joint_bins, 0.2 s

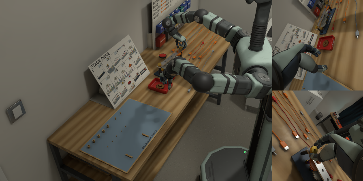R joints 114 39 -20 46 -64 -102 -140, 405 -510 103, 0 0 -100, -95 31 0, 26, tips 13 20 105, 20 59 105, 5 59 105, -8 34 55. L joints 110 24 73 100 42 -6 -71, 497 -24 139, 0 0 -100, -45 89 0, 40, tips 13 -13 105, 20 -65 105, 6 -66 106, -9 -34 55. Torso joints 743. Base. Camera 479 1378 1203, 11 -78 -62, -99 -9 -7

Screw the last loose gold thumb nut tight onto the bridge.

128 127 127 129 128 129 130 53 128 129 128 128 127 128 128 127 128 128 128 128 128 128 128 128 128 128 128 128 128 128 128 128 128 128 128 128 128 128 128 128 128 128 128 128
